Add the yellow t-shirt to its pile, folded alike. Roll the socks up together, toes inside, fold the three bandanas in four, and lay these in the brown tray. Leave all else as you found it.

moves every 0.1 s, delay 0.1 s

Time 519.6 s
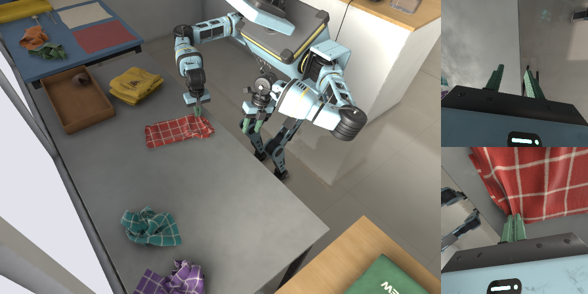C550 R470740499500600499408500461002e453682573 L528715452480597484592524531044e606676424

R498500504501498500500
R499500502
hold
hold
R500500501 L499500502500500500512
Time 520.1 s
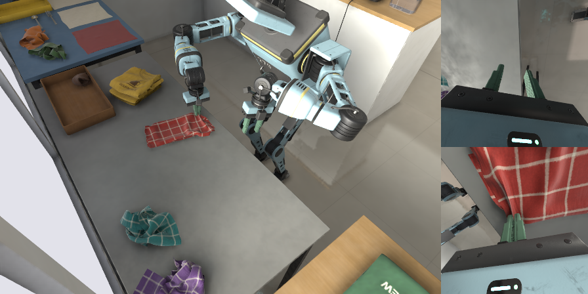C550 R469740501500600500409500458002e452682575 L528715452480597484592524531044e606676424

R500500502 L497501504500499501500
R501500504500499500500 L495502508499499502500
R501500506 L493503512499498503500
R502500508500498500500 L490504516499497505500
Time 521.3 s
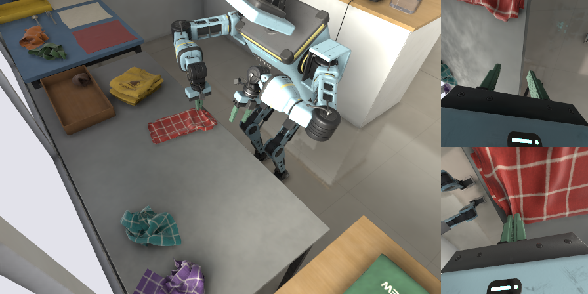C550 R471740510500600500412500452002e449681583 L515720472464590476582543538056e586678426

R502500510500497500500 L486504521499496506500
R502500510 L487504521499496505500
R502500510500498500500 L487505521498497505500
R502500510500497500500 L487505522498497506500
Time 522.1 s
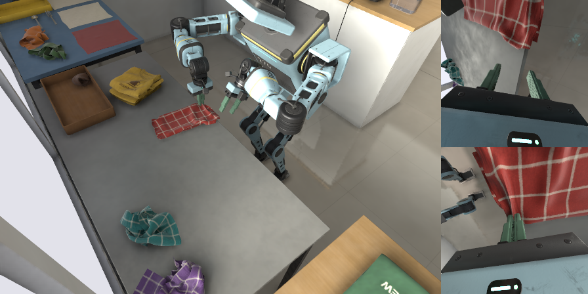C550 R473740519500600500416500446002e447682591 L503724490452582468569558543056e561682436

R501500506500498500500 L491502513499498504500e484487512
R501500504 L494501509499499503500e489491509
R501501503 L497501506e493498506
Le497500502
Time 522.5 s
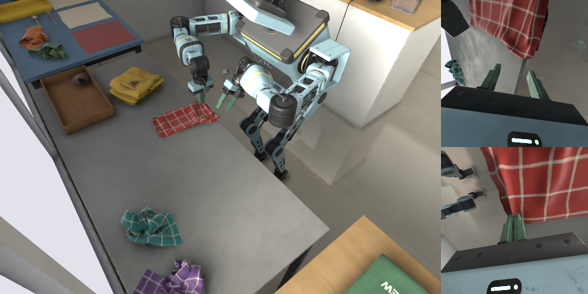C550 R473740522500600500417500444002e447681593 L500725495449579465565562544056e554678441

hold
L500500500
hold
hold
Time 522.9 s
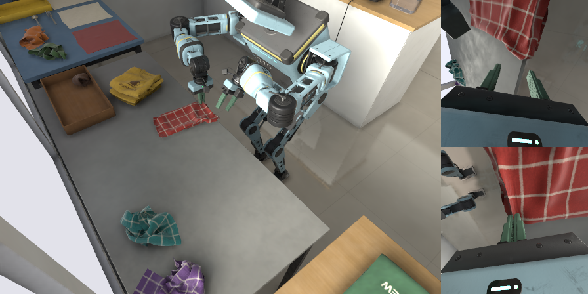C550 R473740522500600500417500444002e446682594 L500724495449579465565562544056e553678441

L500501500500500500496
L500502501
L500502502500500501500
L500503503499500502500
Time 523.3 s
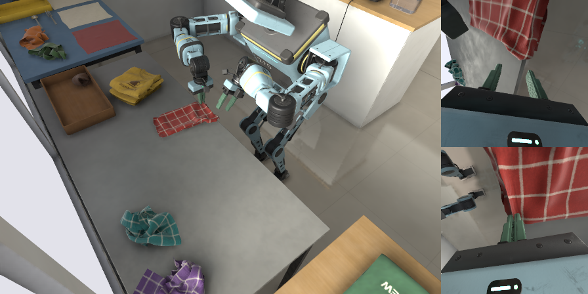C550 R473740522500600500417500444002e446682594 L500725496449579465565562544052e553678442

L500504504499501502500
L501504504499501502500
L500503504499501502500
L500504504498501502500
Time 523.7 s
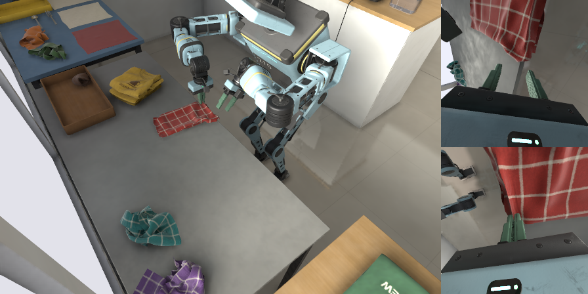C550 R473740522500600500417500444002e446682594 L500727497446577465563564543052e551680443

L499504503498501502500
L499504503499501502500
L499504503499501502500
L500504503499501502500
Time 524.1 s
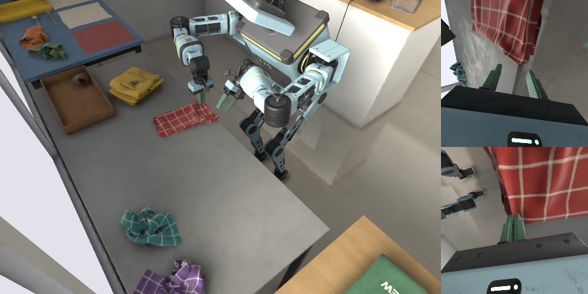C550 R473740522500600500417500444002e446682594 L499728499443574464562567540052e550681444

L499504503499501502500
L499505503498501502500
L498504503498501503500
L498504504499501503500
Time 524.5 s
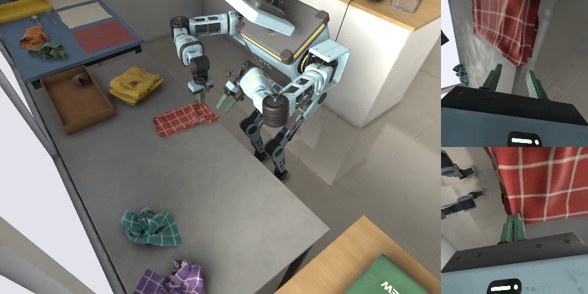C550 R473740522500600500417500444002e446682594 L499730500441571463560570538052e548682445

L498504503499501503500
L498504502498501503500
L498504502498501502500
L498504503498501502500
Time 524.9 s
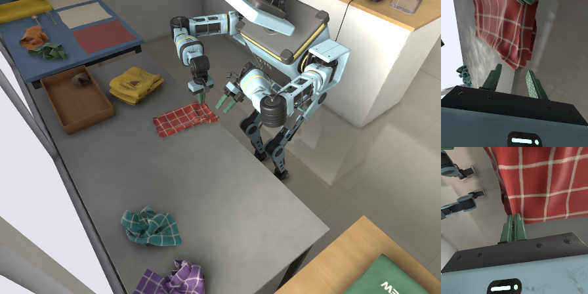C550 R473740522500600500417500444002e446682594 L498732501437568462558574535052e547683447

L498504503499501503500
L498505502499501503500
L497504502498501503500
L497504503498501503500
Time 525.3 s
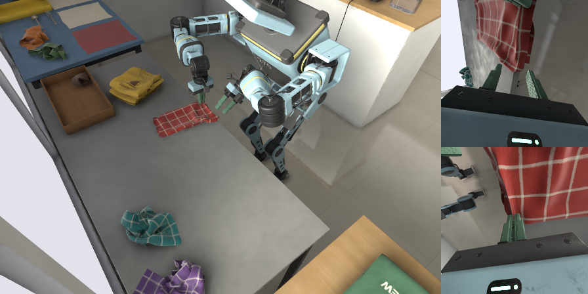C550 R473740522500600500417500444002e446682594 L497734502434564462555576533052e546685448

L497504503499501502500
L496504502499501501500
L496504500
L496503500
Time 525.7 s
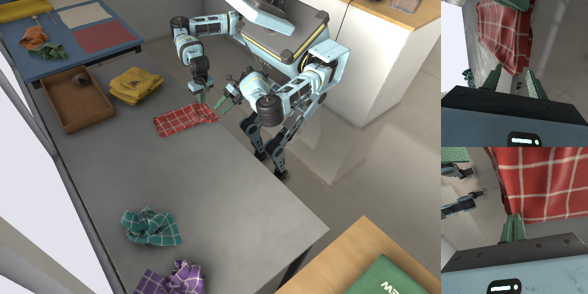C550 R473740522500600500417500444002e446682594 L495735503432562461554579530052e544686450

L496503499
L496503499
L495503499
L495503499
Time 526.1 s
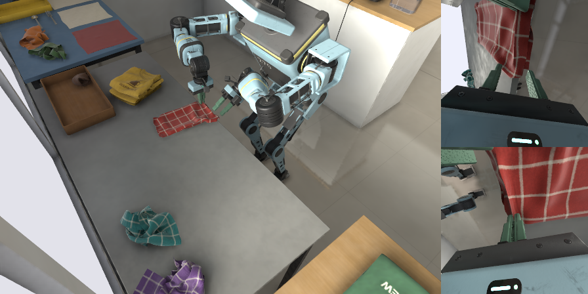C550 R473740522500600500417500444002e446682594 L494737503432562461554579530052e544687450

L496503499
L496503498
L495503498
L496503498e500498500
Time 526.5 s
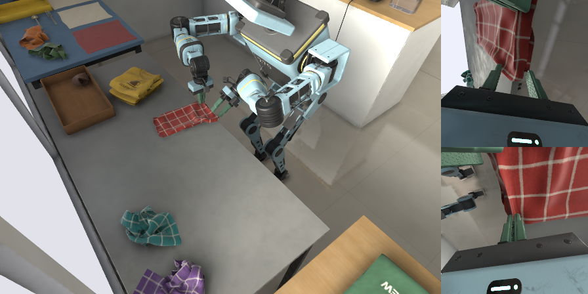C550 R473740522500600500417500444002e446682594 L492738502432562461554579530052e544687450

L496504498e500498500
L496503498
L497502498
L498502499
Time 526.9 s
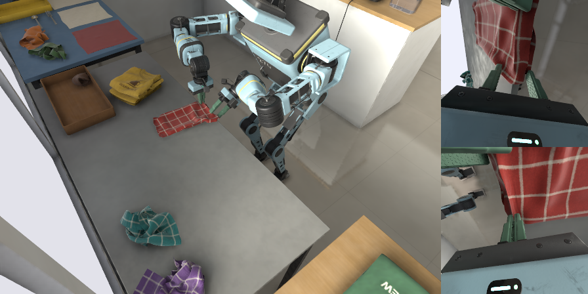C550 R473740522500600500417500444002e446682594 L490739501432562461554579530052e544687450

hold
L500500500
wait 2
L500500500500500501506
hold
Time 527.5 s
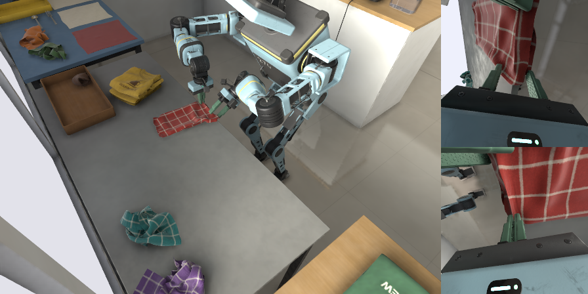C550 R473740522500600500417500444002e446682594 L490740501432562461554579530052e545687449

L501501501499500502500
L502502502498500503500
L503502504497500504500
L503502503497500505500
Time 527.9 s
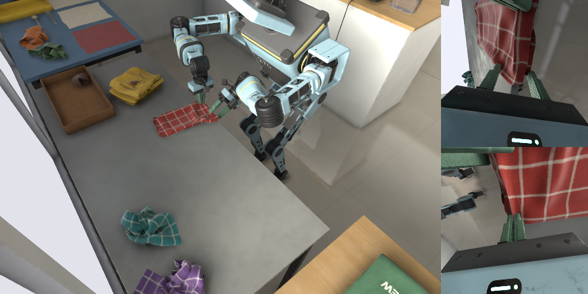C550 R473740522500600500417500444002e446682594 L490740501430559460551581529058e544688450

L503502503497500506500
L503503502497500506500
L502502502497500507504
L501503502496500508500
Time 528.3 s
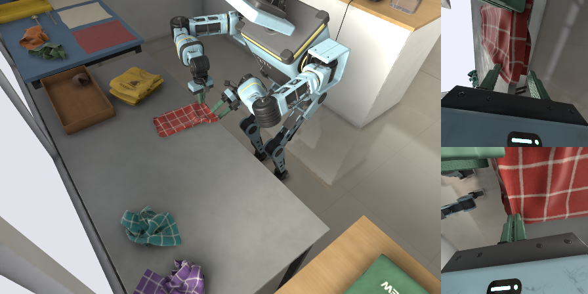C550 R473740522500600500417500444002e446682594 L491741503425551458545586525058e542690453

L501503501495500509500
L500502500494500509500e493504511
L499501500495500509500
R500500500 L498500499496500507500
